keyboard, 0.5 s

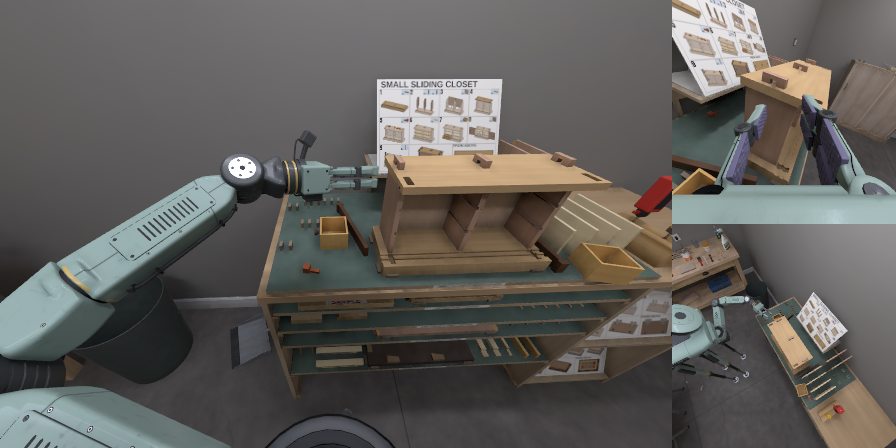R 60 212 459, 91 14 38, 40 -23 -88, 44. Base. Camera 511, 0 60 80, 100 0 0

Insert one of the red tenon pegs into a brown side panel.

B 112 10 0.1
